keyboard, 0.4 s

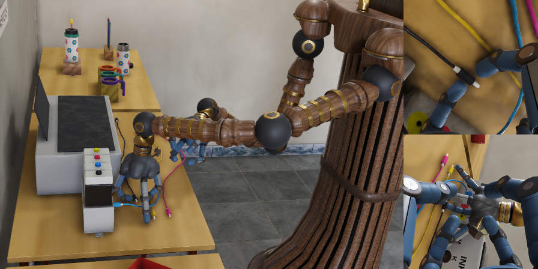R 5 822 1653, -29 27 -92, -73 -68 3, 60, tips 0 -40 178, 39 0 177, 0 39 178, -38 0 177. L -141 957 1544, -7 100 -3, 94 8 34, 25, tips 0 22 162, 146 0 157, 0 -22 163, -144 0 160. Base. Camera 959, 4 41 91, 100 -9 0

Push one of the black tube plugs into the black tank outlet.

R> z6 L> x8 thumb 0 -4 0 middle 0 6 0 ring 1 0 1
